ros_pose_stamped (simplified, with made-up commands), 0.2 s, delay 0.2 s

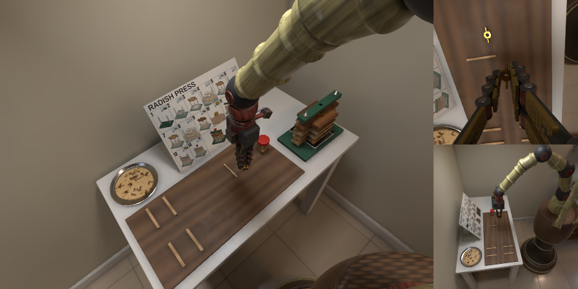R 489 303 164, 0 1 -100, -85 -53 -1, 14. Camera 47 335 801, 62 6 -78, -1 -100 -8
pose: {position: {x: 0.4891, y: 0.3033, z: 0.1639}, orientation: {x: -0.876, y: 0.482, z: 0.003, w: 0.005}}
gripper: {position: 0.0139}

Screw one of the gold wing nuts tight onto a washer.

pose: {position: {x: 0.5506, y: 0.2180, z: 0.1941}, orientation: {x: -0.801, y: 0.599, z: -0.002, w: 0.006}}
gripper: {position: 0.0000}
